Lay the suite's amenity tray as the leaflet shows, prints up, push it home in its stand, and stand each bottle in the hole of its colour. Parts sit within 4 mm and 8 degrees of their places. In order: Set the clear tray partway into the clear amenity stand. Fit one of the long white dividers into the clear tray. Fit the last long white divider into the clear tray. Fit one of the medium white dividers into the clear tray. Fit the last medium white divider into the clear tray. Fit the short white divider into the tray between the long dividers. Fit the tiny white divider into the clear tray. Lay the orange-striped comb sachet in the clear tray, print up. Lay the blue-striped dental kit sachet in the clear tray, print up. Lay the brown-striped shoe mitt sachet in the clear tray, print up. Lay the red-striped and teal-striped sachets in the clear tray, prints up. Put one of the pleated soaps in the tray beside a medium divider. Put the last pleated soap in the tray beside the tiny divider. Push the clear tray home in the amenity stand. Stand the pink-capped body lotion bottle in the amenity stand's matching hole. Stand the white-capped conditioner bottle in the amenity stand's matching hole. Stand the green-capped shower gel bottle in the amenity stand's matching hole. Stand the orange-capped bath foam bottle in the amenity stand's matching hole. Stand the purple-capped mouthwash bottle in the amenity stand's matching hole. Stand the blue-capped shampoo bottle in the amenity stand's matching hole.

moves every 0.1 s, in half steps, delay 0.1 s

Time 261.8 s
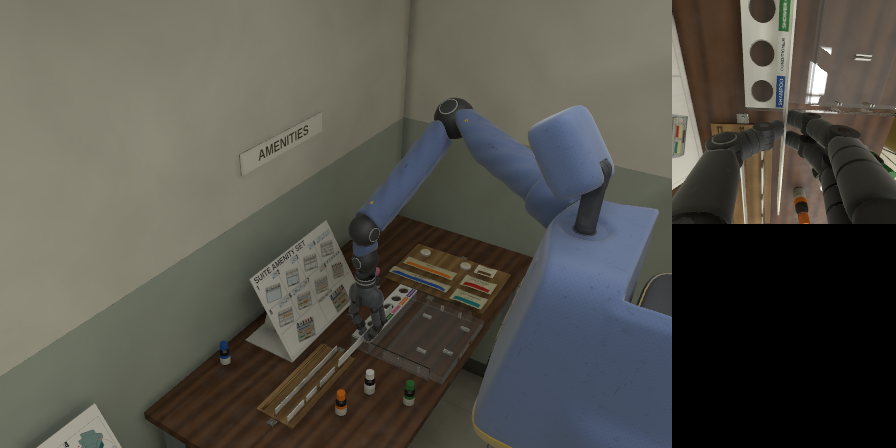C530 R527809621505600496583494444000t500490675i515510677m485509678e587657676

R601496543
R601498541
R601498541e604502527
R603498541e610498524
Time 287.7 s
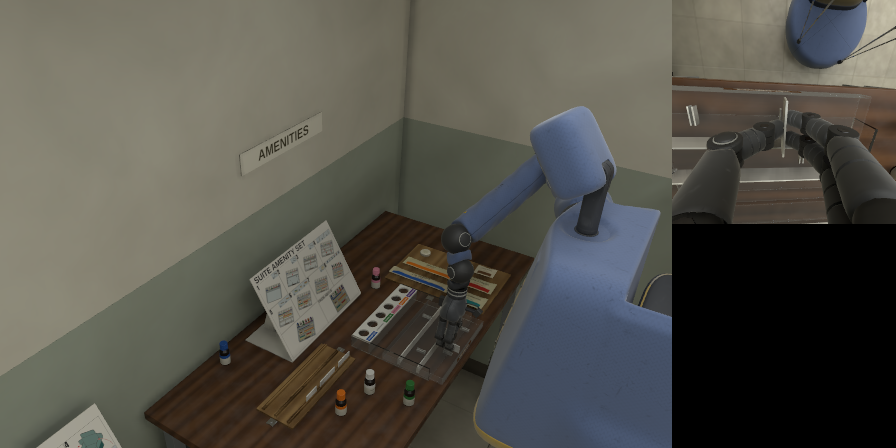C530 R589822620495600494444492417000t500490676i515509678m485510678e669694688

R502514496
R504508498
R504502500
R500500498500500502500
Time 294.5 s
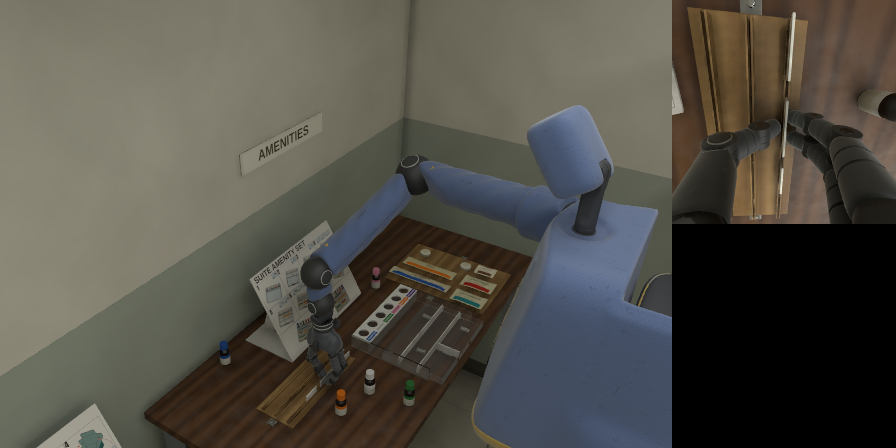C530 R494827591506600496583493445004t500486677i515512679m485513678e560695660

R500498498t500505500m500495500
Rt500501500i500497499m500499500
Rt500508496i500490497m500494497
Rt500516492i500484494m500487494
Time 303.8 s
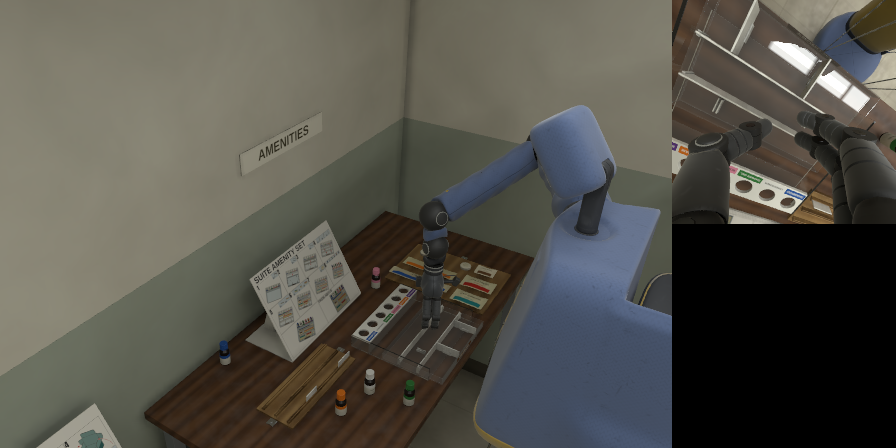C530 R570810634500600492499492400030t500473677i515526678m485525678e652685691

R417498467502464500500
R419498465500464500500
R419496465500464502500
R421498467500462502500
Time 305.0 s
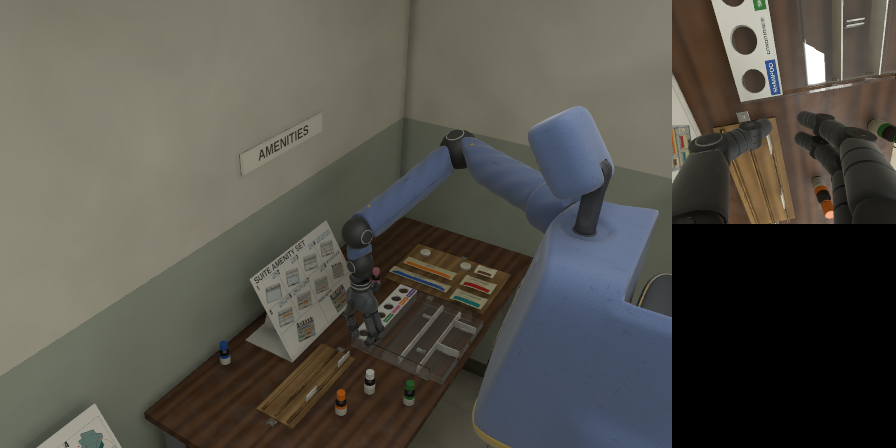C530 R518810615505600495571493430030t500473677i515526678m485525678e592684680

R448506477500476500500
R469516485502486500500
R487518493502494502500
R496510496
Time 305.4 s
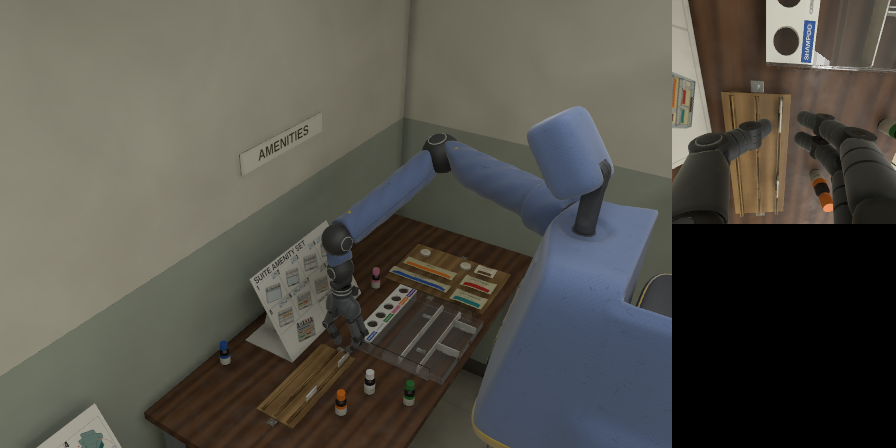C530 R506813610506600496583493444030t500473677i515526678m485525678e579685674

hold
hold
hold
hold
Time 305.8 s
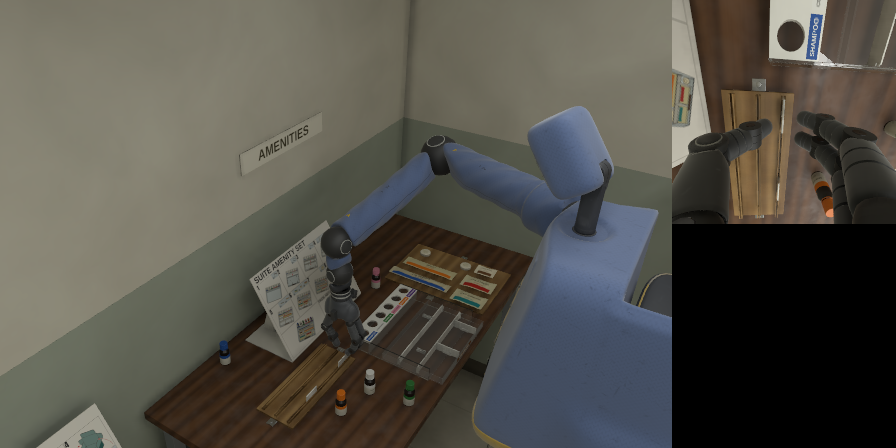C530 R506814610505600496583494445030t500473677i515526678m485525678e579686674

hold
R504498498
hold
hold
R500496496
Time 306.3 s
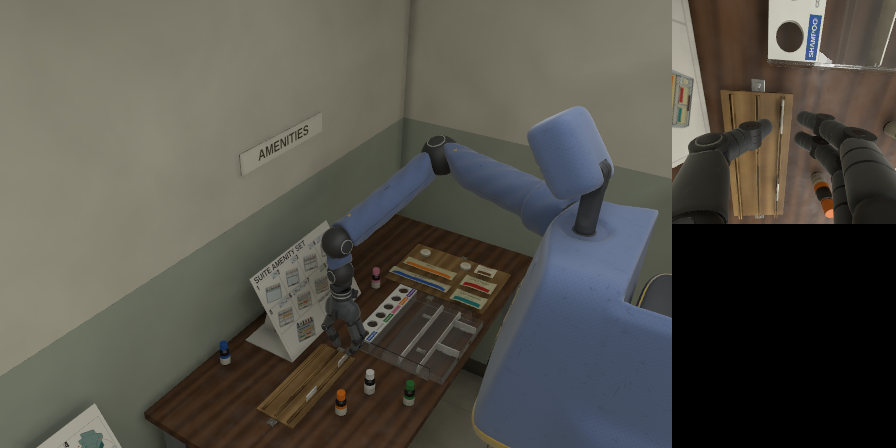C530 R507814610505600496583494445030t500473677i515526678m485525678e579686674

hold
R500500496t500504500i500496500m500496500
R500516498t500505500i500495500m500495500
R500534498t500505500i500495500
R500544496500500498500t500505500i500495500m500495500e491524493
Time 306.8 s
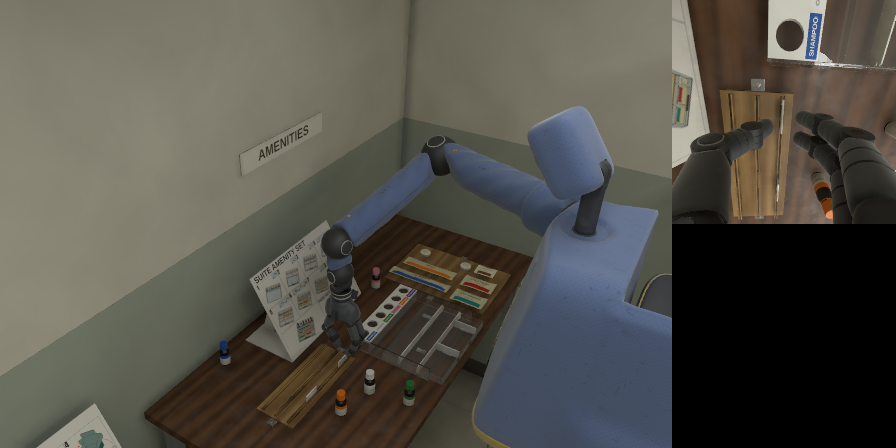C530 R506815610505600496583494445024t500476677i515523678m485523678e579687674

R498546496t500505500i500495500m500495500
R498538496500500500500t500505500i500495500m500495500
R500526496t500505500i500495500m500495500
R502510498t500505500i500495500m500495500
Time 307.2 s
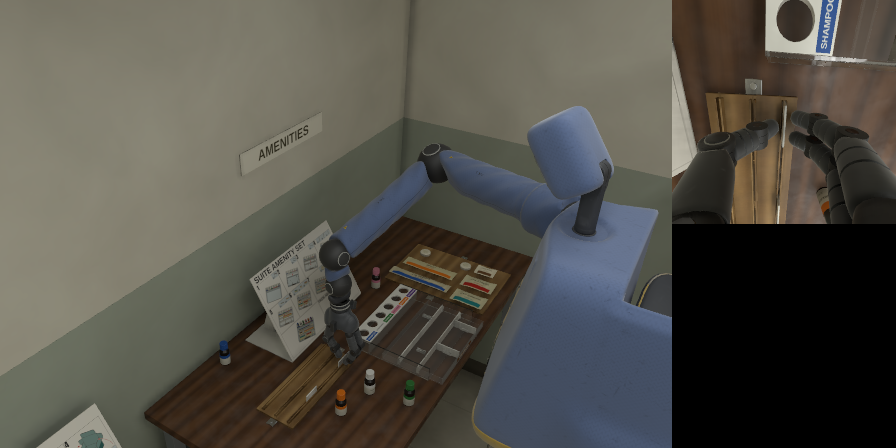C530 R506826610506600496583492445011t500483677i515517678m485516678e577693672

Rt500505500i500495500m500495500
Rt500505500i500495500m500495500
Rt500500499i500495500m500495500
Rt500501500i500499500m500499500
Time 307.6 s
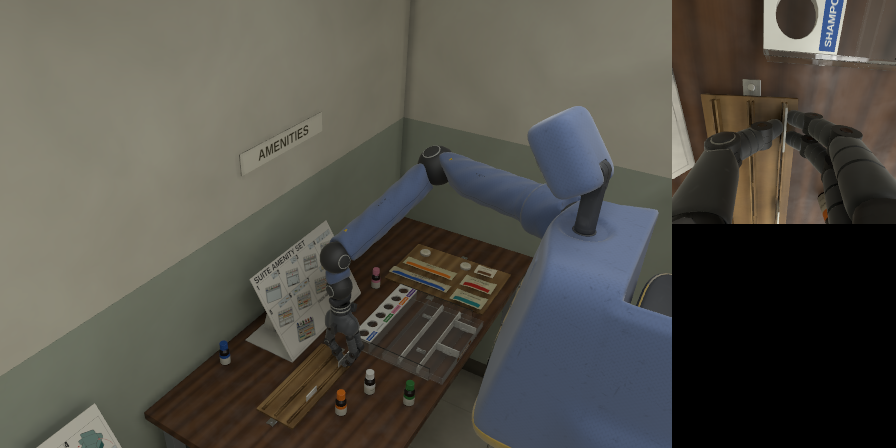C530 R506827610506600496583493445001t500487677i515511678m485511678e577693672

Rt500509496i500494497m500495497
Rt500518492i500489494m500489494
Rt500522488i500484492m500484492
Rt500521489
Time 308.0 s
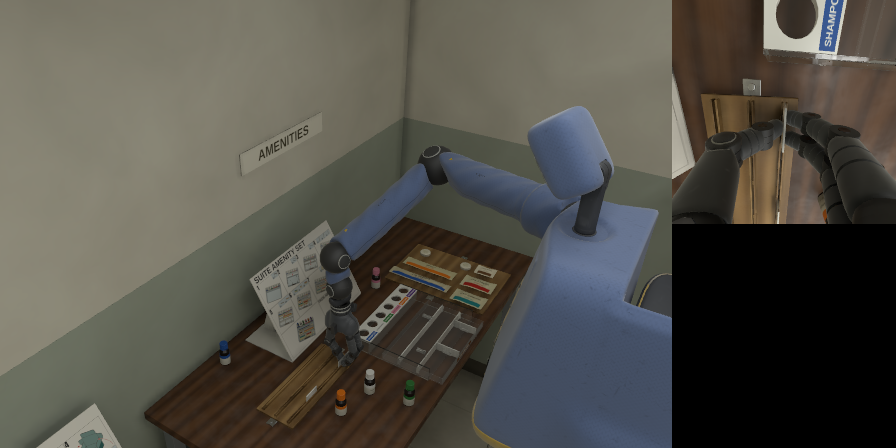C530 R506827610506600496583493445000t500489676i515510677m485510677e577693672

Rt500520490
R500494498
R500478498
R500456496
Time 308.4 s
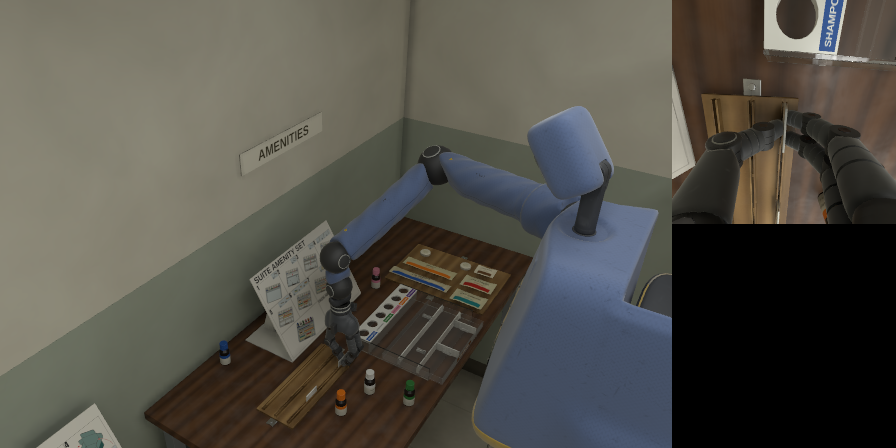C530 R506825610506600496583493445000t500490676i515509677m485509677e577692672

R504428498500502500500
R510412499500506500500e519450514
R528434504500520500500
R542468506500532498500
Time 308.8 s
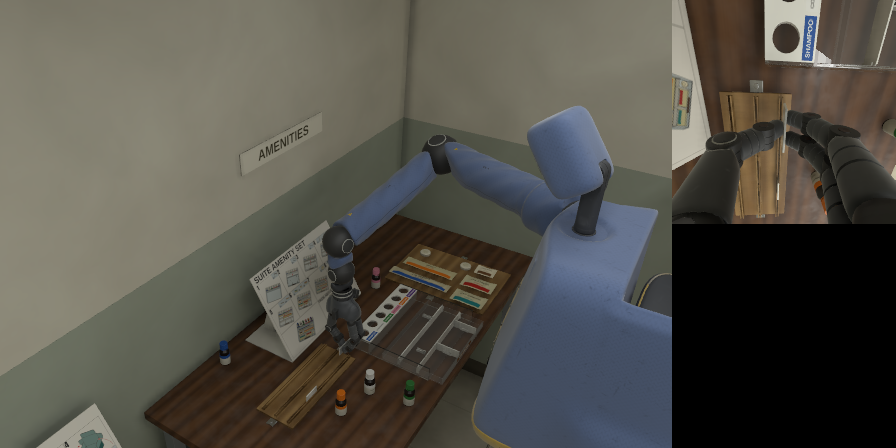C530 R509810610505600496579494439000t500490676i515509677m485509677e582684675

R552490506498536498500
R552496506498536498500
R551498508500538498500
R551498508500538498500
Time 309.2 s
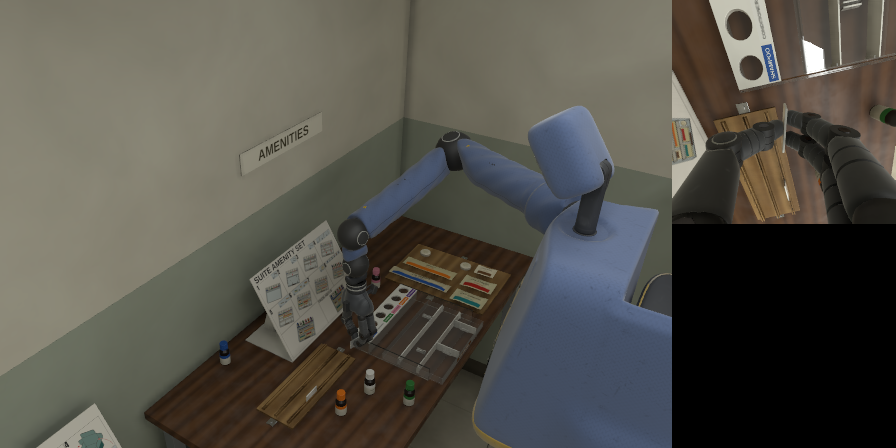C530 R518809612504600494563493422000t500490676i515509677m485509677e590685679

R552498506500536500500e556502521
R552498506500536500500e557504519
R552496506500536498500e559508519
R554498507498536498500e561510517
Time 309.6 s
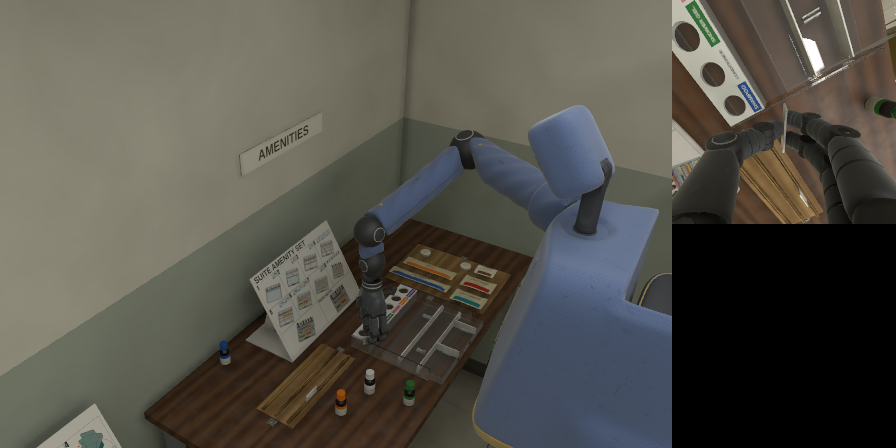C530 R529809614503600493539493408000t500490676i515509677m485509677e602686684

R549496508498536500500
R549496508500536500500
R552498506500536498500
R552498506500538498500
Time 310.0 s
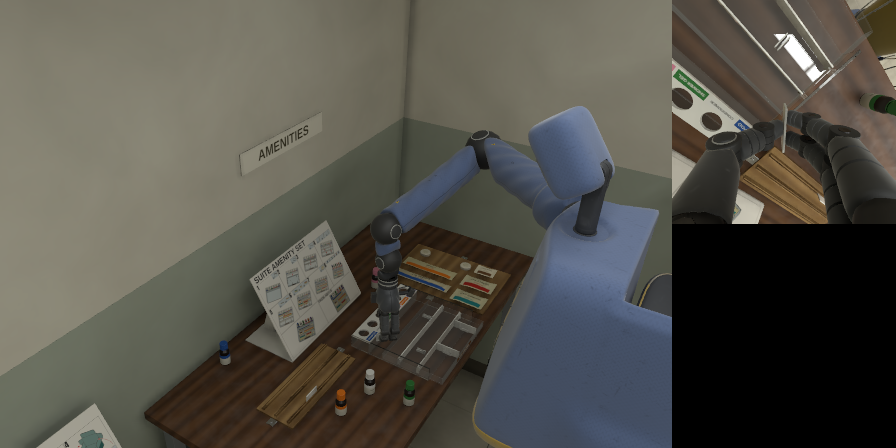C530 R540809617501600493513492401000t500490676i515509677m485509677e614687687

R552498506500538500500
R552498506500536500500
R552498506498536500500e570500508
R550498506498536500500
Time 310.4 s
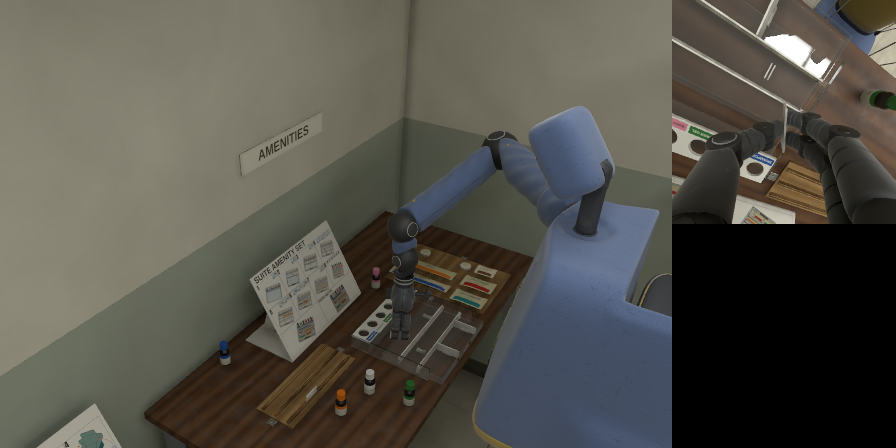C530 R551809619499600492485492401000t500490676i515509677m485509677e628689689

R552496506500536498500
R552498506500536498500
R549498508500536500500
R548500506500534500500
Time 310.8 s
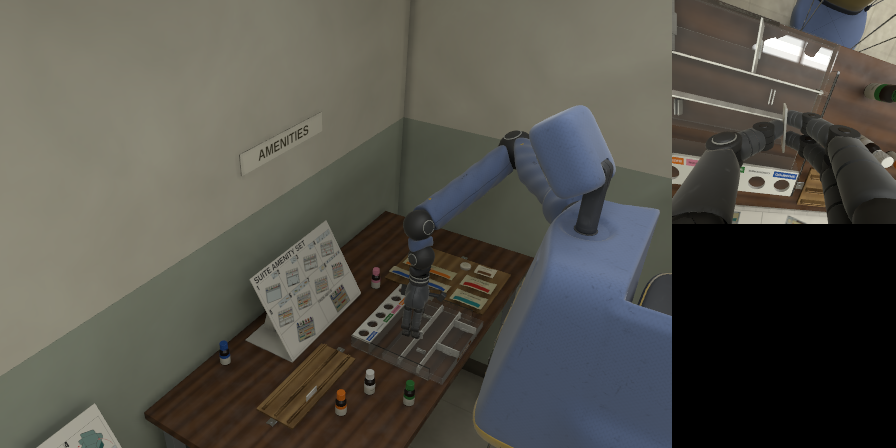C530 R563809621497600492456492410000t500490676i515509677m485509677e644689691

R536516503500524500500
R522536500500514500500
R508540499e506516497
R502534498
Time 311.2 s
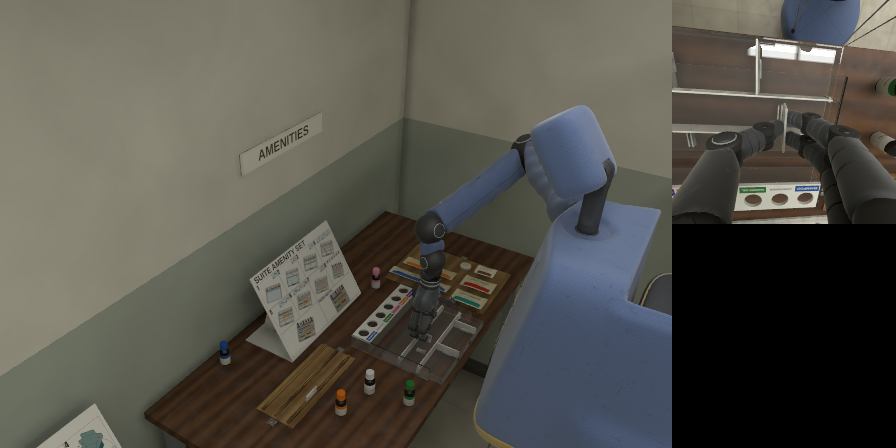C530 R568816622496600493445492417000t500490676i515509677m485509677e650692690

R498518498500500500500
hold
R502496496
hold
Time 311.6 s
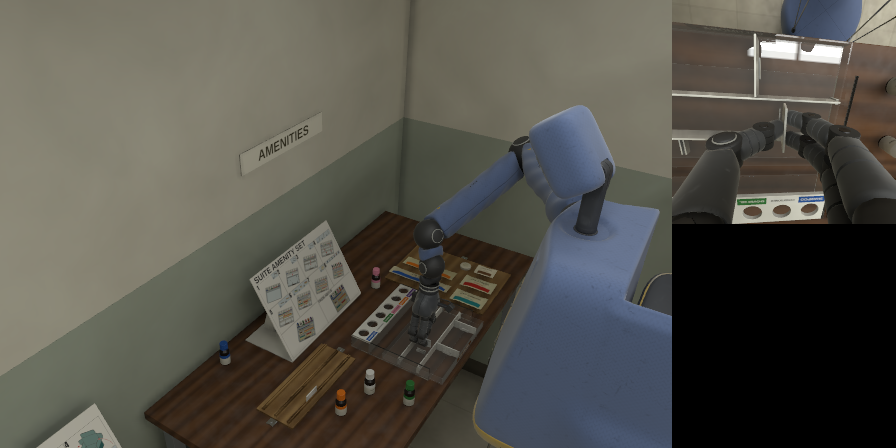C530 R568818622496600493445492417000t500490676i515509677m485509677e649693690

hold
R500500498498502496500
R500504498497502492500
R500504498
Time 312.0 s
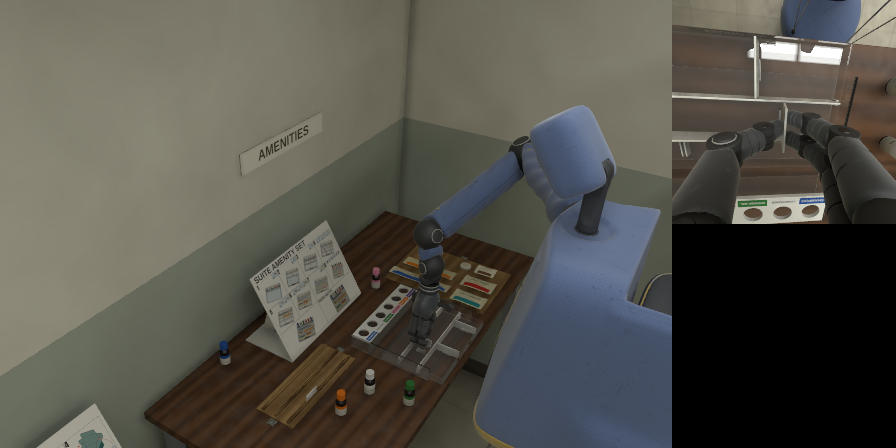C530 R569819622498600492445492417000t500490676i515509677m485509677e649693690

R500504498
R500502500
R498502500
R498508498502500502500
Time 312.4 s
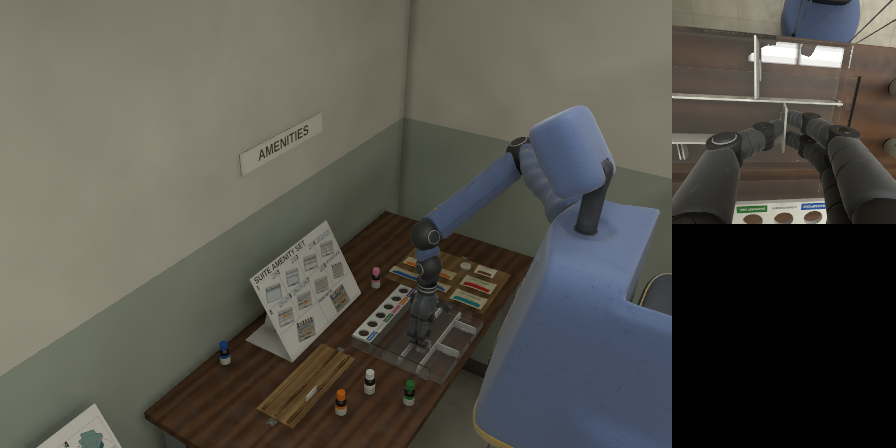C530 R568820622499600491444492417000t500490676i515509677m485509677e647694690

R499516494504500504500
R503518492505500506500
R505514494
R506508499
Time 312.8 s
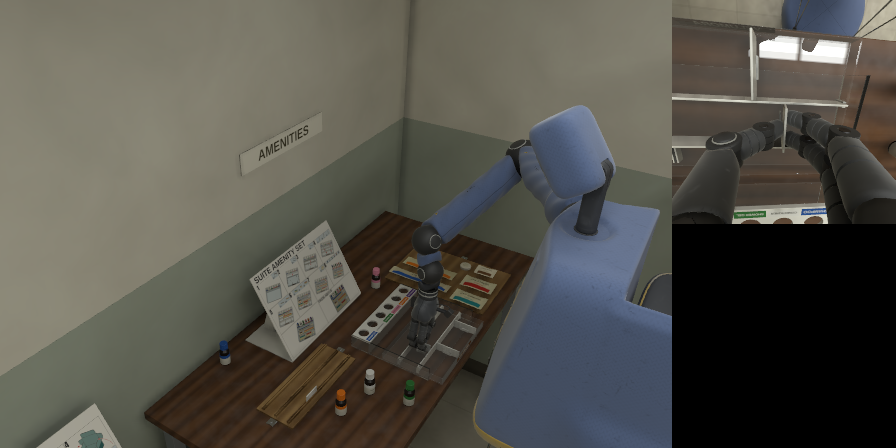C530 R568824622496600494445493417000t500490676i515509677m485509677e647696690

R506504503502500502500
R502500498
R497500492
R497502494
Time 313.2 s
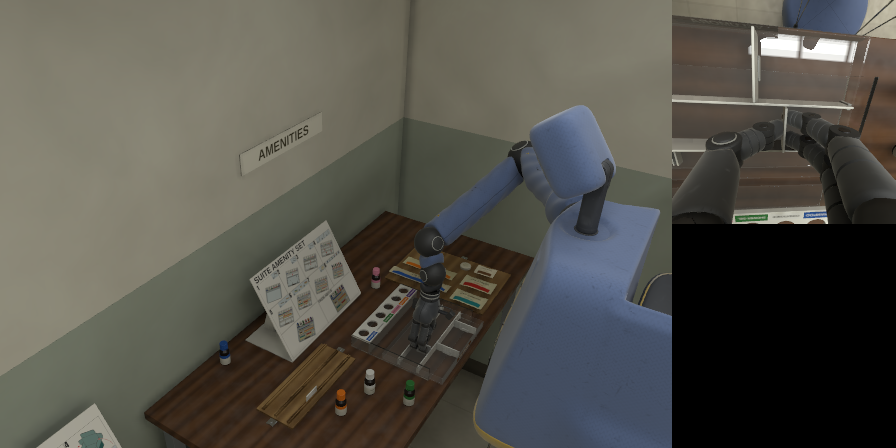C530 R569825622495600494445493417000t500490676i515509677m485509677e649697690

R500504498
R502508500
R502510498
R500506498
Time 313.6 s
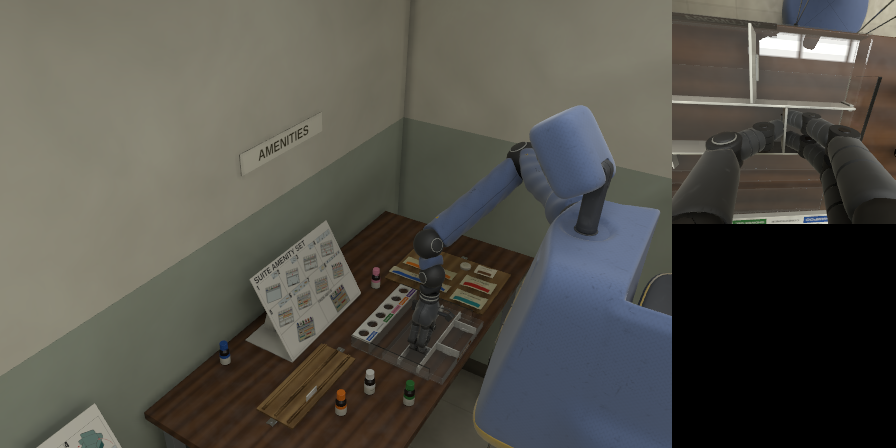C530 R569827622495600494445493417000t500490676i515509677m485509677e648698690

hold
hold
hold
Rt500510496i500492497m500492497
Rt500500501i500499500m500499500
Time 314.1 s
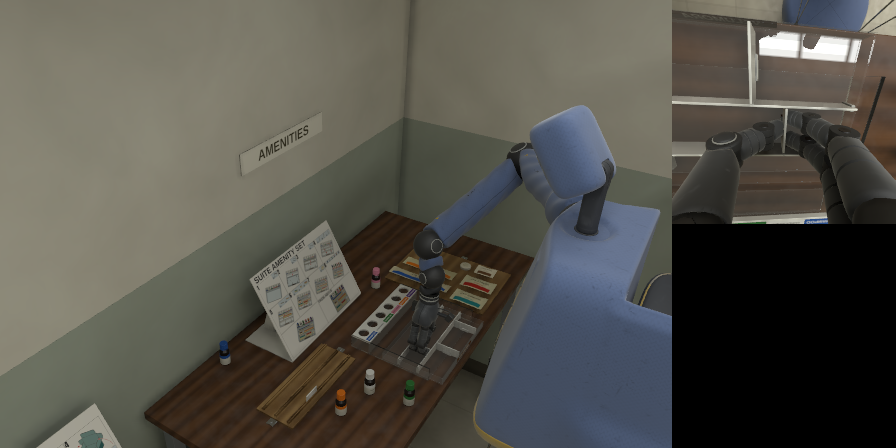C530 R568827622495600494445493417000t500490676i515510677m485510677e648698690

Rt500499500i500501500m500501500
Rt500498500i500503500m500503500
Rt500497499i500504499m500504499
Rt500491500i500508500m500508500
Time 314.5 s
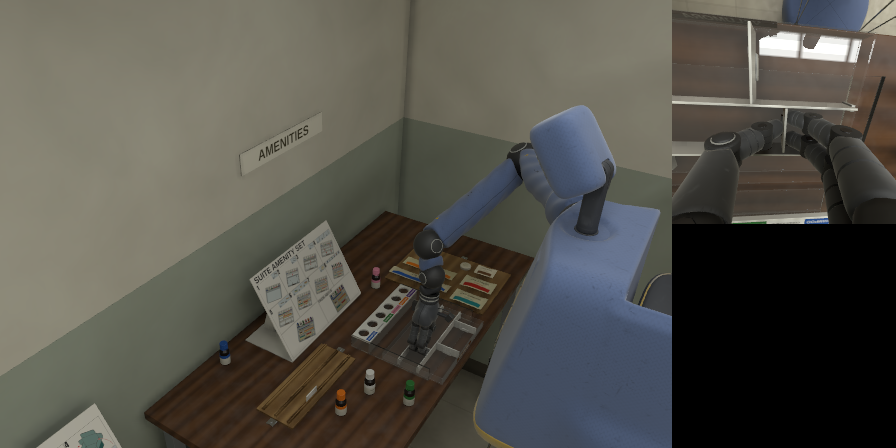C530 R568827622495600494445493417003t500487676i515513677m485513677e648698690

Rt500484500i500513500m500513500
Rt500488501i500511501m500511501
hold
Rt500499500
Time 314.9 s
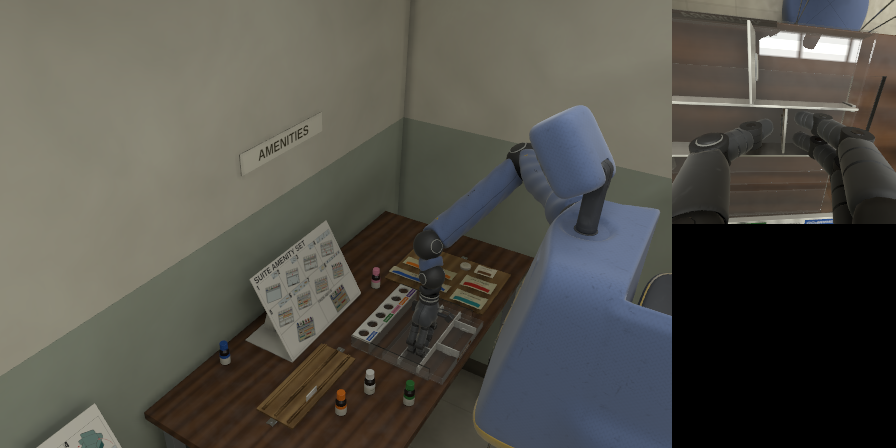C530 R568827622495600494445493417029t500473676i515525678m485525678e648698690

R500484496
R500458496e512478503
R493432493500496500500e506464505
R479416488500490500500e488460503
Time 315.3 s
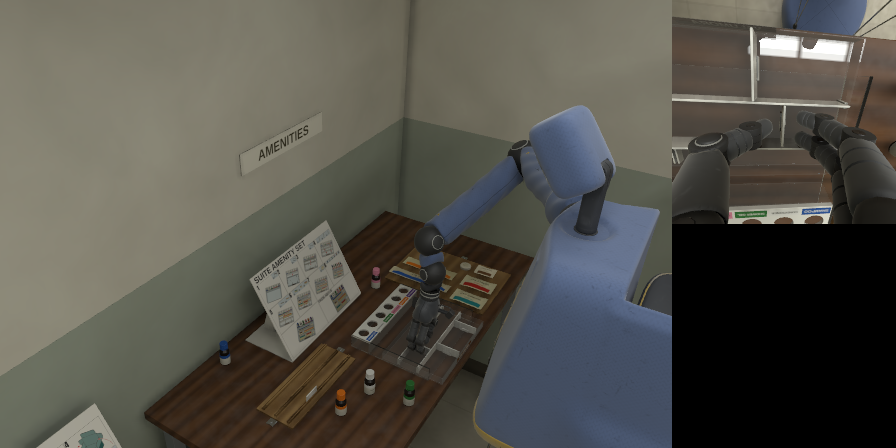C530 R568820622495600494446492416030t500473676i515525678m485525678e649694690

R460428478500480498500e455464504
R438460469500470498500
R427488464500464498500
R425498463500464498500
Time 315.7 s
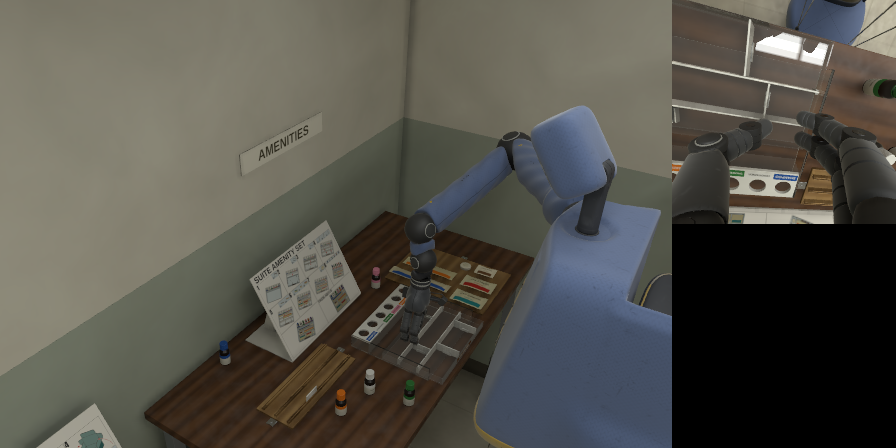C530 R557810617497600493463493407030t500473676i515525678m485525678e634690690

R427498464500464500500
R429496464500462500500e413498486
R429496464502462500500e409498482
R425496463502464500500e410500478
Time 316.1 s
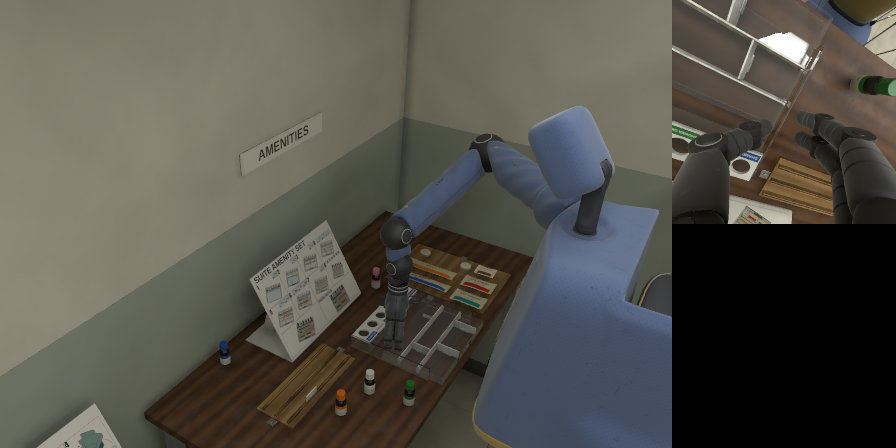C530 R541810609500600493490493401030t500473676i515525678m485525678e612690686

R425498461500464502500e416500475
R427498462500464502500e418494473
R429498460500462500500e418496471
R431496458502464500500
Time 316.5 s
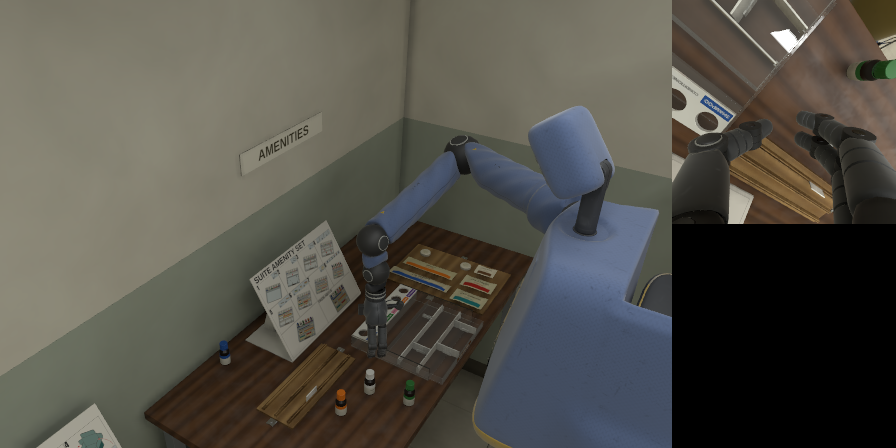C530 R525810602502600493517493402030t500473676i515525678m485525678e593689680

R432498454502464502500
R432498454500464502500
R434498454500464500500
R434498454502462500500
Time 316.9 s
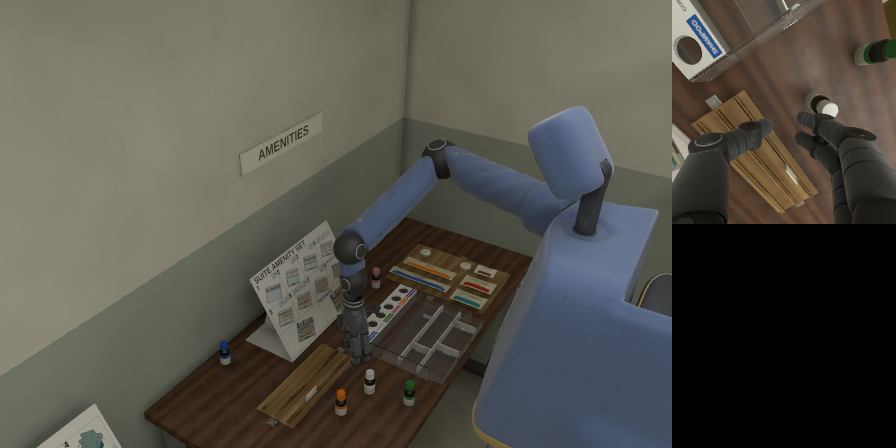C530 R510810592504600494543493410030t500473676i515525678m485525678e575689671

R434498452502462502500e426494453
R432498452500464502500e428490452
R434496454500464502500
R434496454500464502500
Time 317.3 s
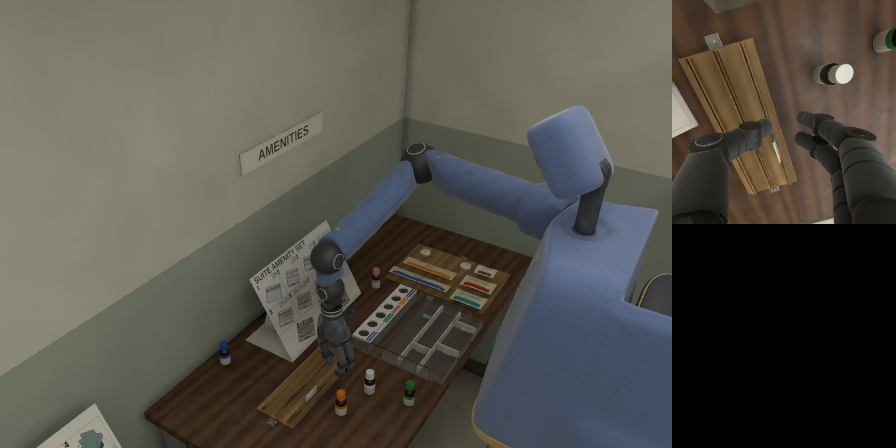C530 R496811583505600495566493425030t500473676i515525678m485525678e559687661

R438496454502466502500
R443500459502468500500
R457506468500476500500
R473518482500486502500
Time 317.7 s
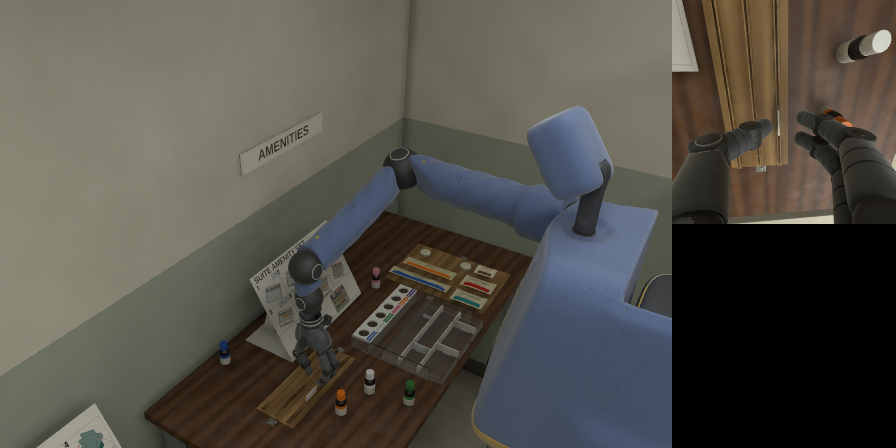C530 R484811575506600496581493442030t500473676i515525678m485525678e547686650

R489520491
hold
hold
hold
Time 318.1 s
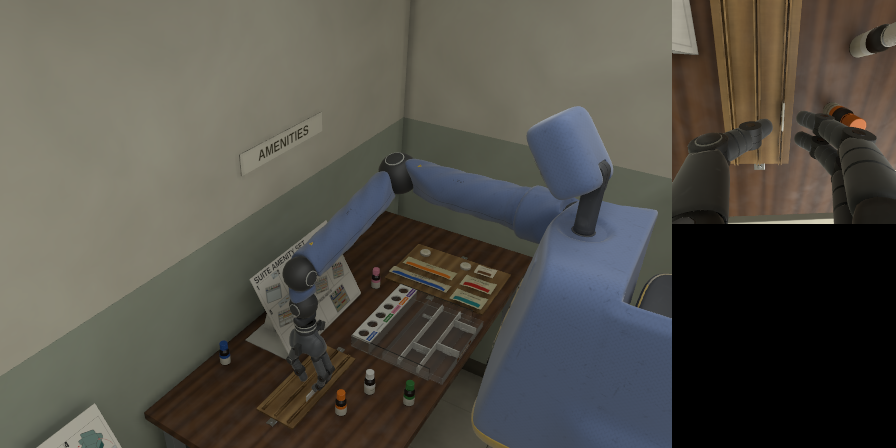C530 R482814574506600496583493444030t500473676i515525678m485525678e546688649

hold
R500516496500498500500t500504500i500495500m500495500
R502534496
R502546496t500504500i500495500m500495500e495528492
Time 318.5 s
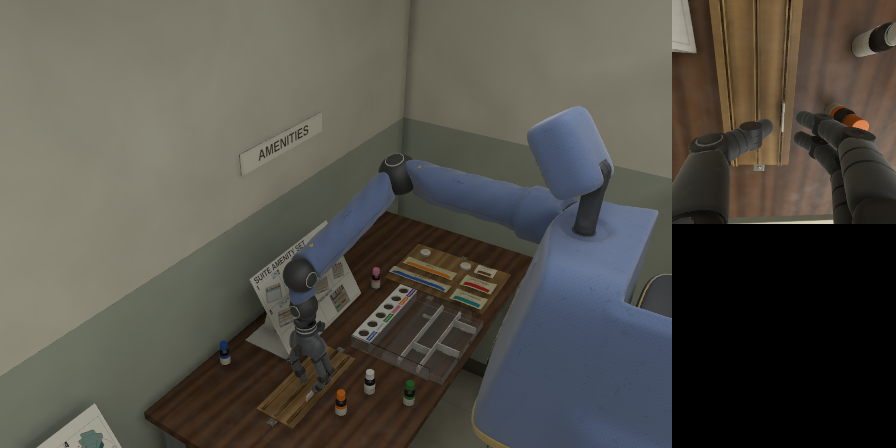C530 R482817574506600496583493445026t500475676i515523678m485523678e546689648

R500546498t500504500i500495500m500495500
R500538496t500504500i500495500m500495500
R500524496500500500500t500504500i500495500m500495500
R502512498t500504500i500495500m500495500
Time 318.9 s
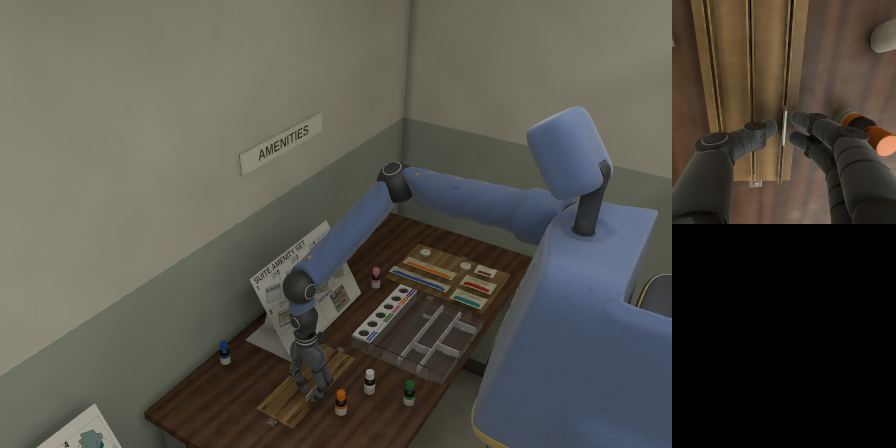C530 R482826574506600496583493445013t500481676i515516678m485517678e545695646

Rt500504500i500495500m500495500
Rt500504500i500495500m500495500
Rt500504500i500495500m500495500
Rt500504500i500495500m500495500
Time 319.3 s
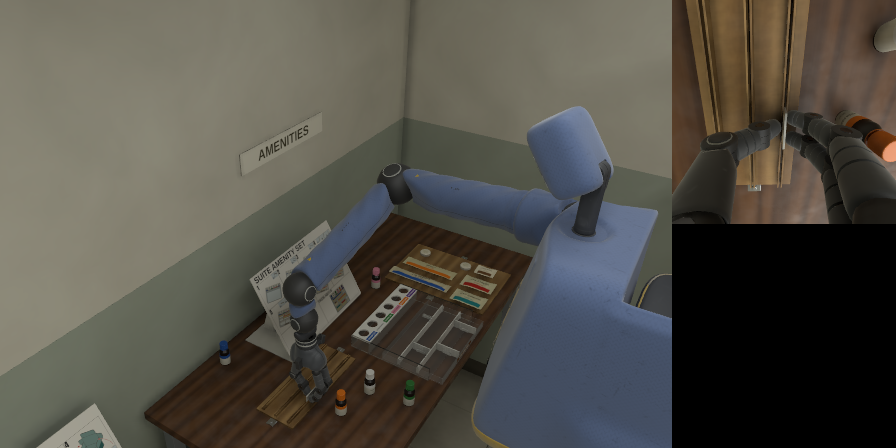C530 R482827574506600496583493445003t500486676i515511679m485511678e545696647

Rt500504501i500499500m500499500
Rt500503499i500496498m500496498
Rt500504498i500495498m500495498
Rt500505498i500492498m500493498
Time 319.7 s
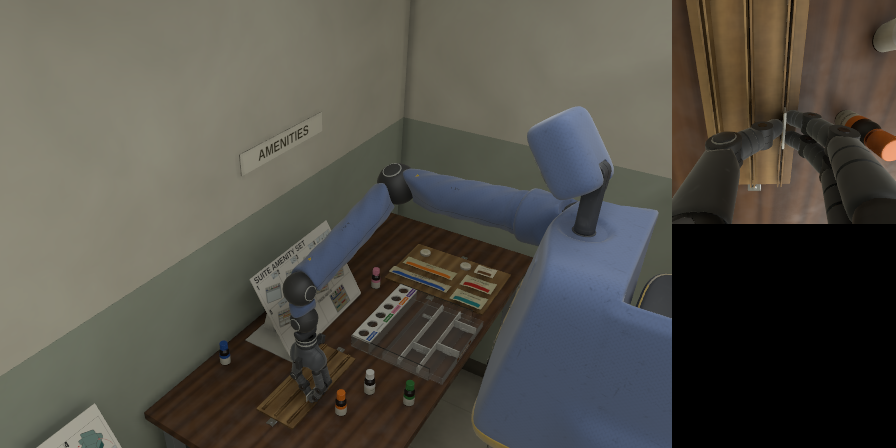C530 R482827574506600496583493445000t500488677i515510679m485510678e545696647

Rt500506498i500492498m500493498
R500494496t500506497i500492497m500493497
R500478498t500507497m500492497
R500456498t500508497i500492497
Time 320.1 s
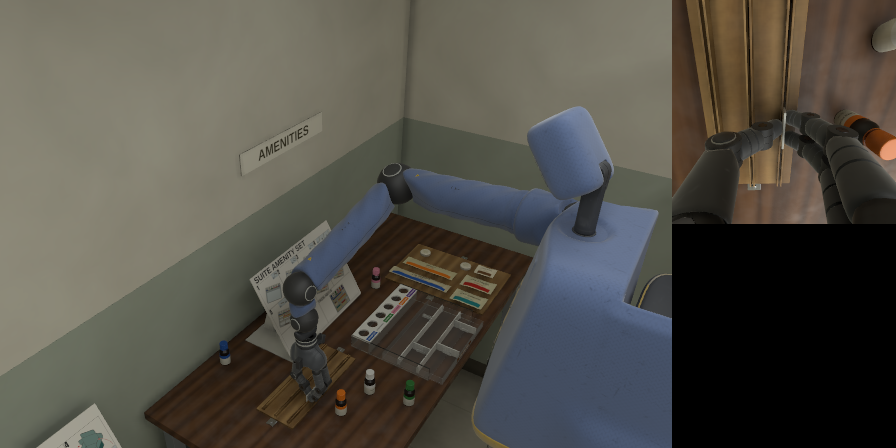C530 R482825574506600496583493445000t500488676i515509679m485509678e545695647

R504428502500502500500
R515414511500506500500t500510496i500492497m500492497
R541434536500518500500t500511495i500491496m500491496e544460546
R565468558500530498500
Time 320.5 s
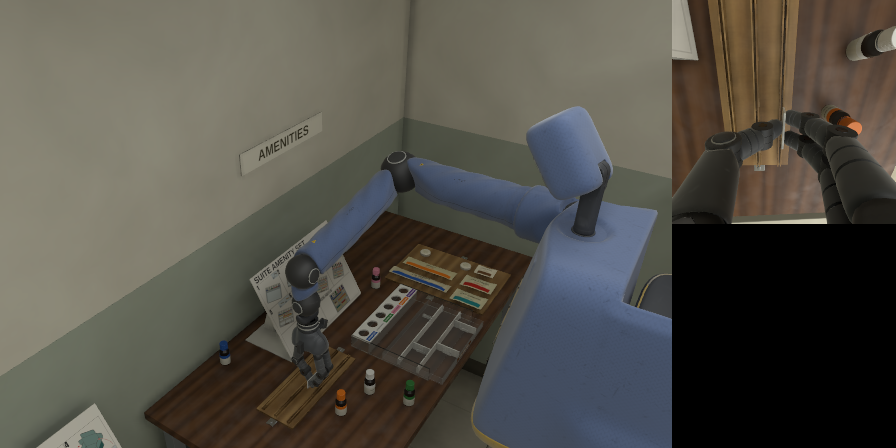C530 R486811578505600496580494440000t500488677i515509679m485509678e551686653

R578488571498536498500t500512495i500490496m500490496
R580496573498538498500
R578498573500536498500t500513494i500489495m500489495
R578500571500536498500e599504561
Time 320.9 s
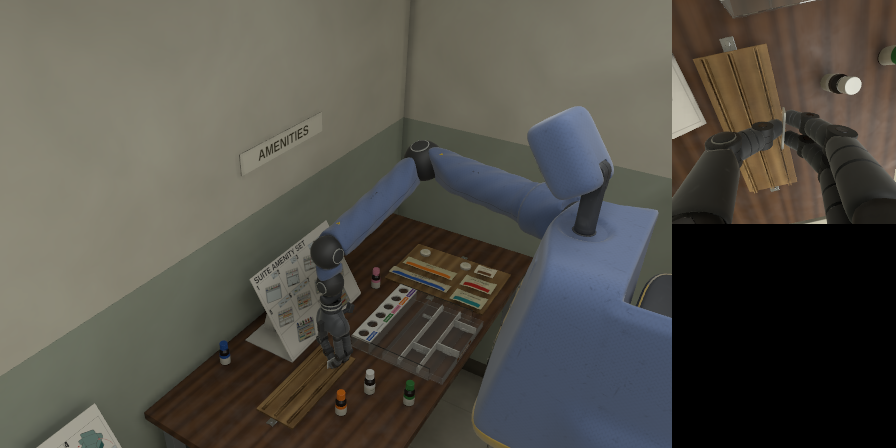C530 R503809594504600494561493421000t500488676i515508679m485508678e571687669

R578498569500536498500t500515493i500488494m500488495e601498557
R580498571500538498500e606498553
R580498571500538498500t500516492i500487494m500487494
R578496573500536500500
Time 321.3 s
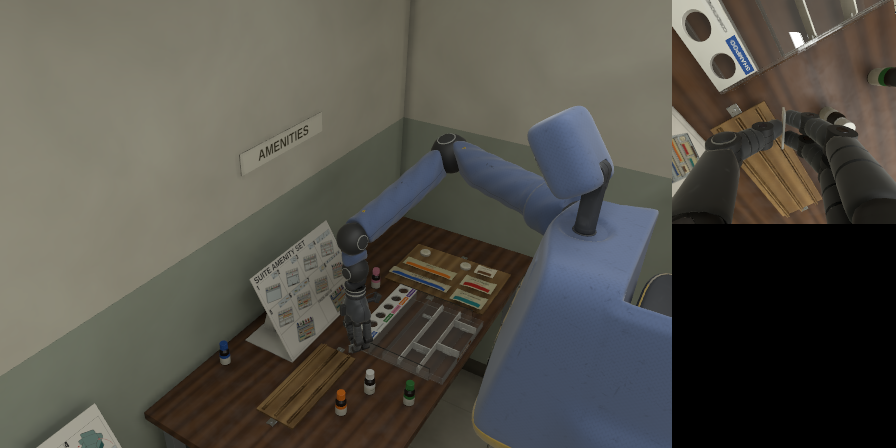C530 R520809609503600493536492407000t500488676i515508678m485508678e593686680

R578498573500536500500t500517492i500486494m500486494
R578498571500536498500t500518491i500485493m500485493e617496534
R578498571500536498500
R578496571500538498500t500519490i500484493m500484493
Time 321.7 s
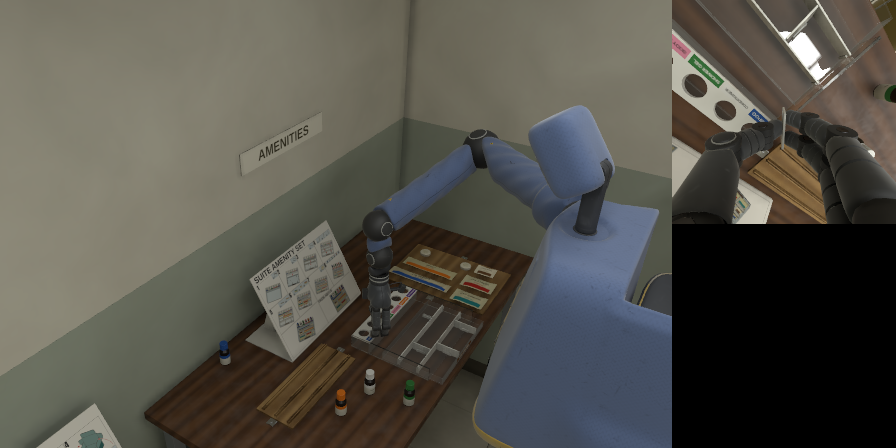C530 R537809626501600492510492401000t500489676i515508678m485508678e619686688

R580498571500538498500
R580496571500536500500t500521489i500483492m500483492e624496511
R578498573500536500500e624490507
R578498573502536498500
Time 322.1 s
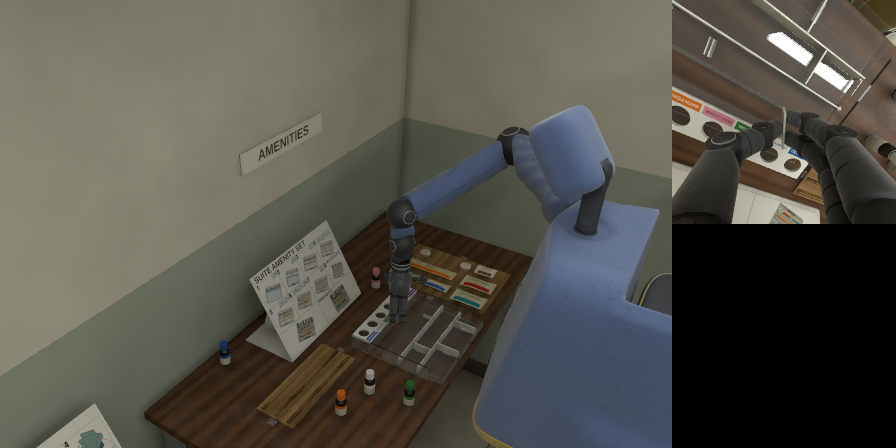C530 R552809640499600492486492401000t500489676i515508678m485508678e639686691

R578498571500536498500
R578494571500536500500
R578498569500536500500e612494484
R573502564502534498500
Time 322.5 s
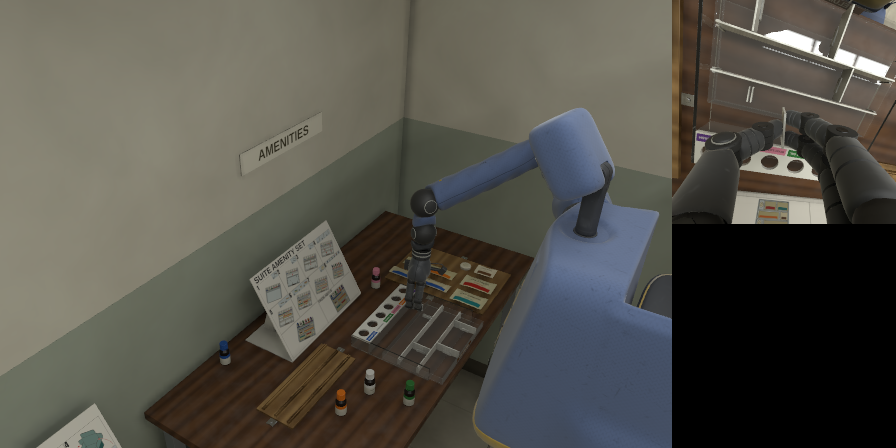C530 R570809657497600492457491410000t500489676i515508678m485508678e670685689

R552518547502526498500
R532536525500514500500
R511538511502506500500
R504532502502502500500
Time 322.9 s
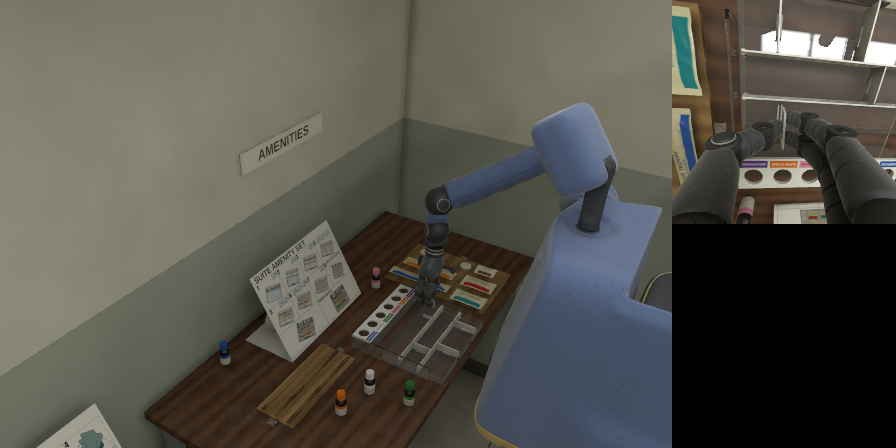C530 R578816665496600493445492417000t500489676i515508678m485508678e678686687

R500518496
hold
hold
hold
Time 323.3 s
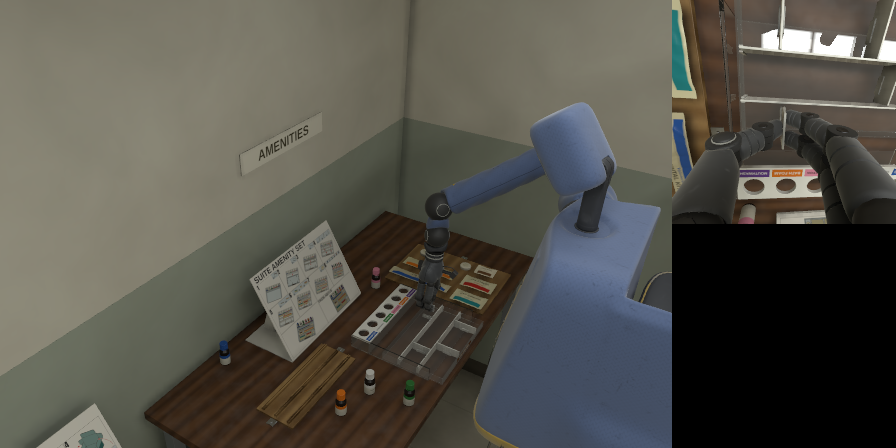C530 R578819665496600493445492417000t500489676i515508678m485508678e677687687

R500502496
R499508494500502500500
R500508496
R500504496
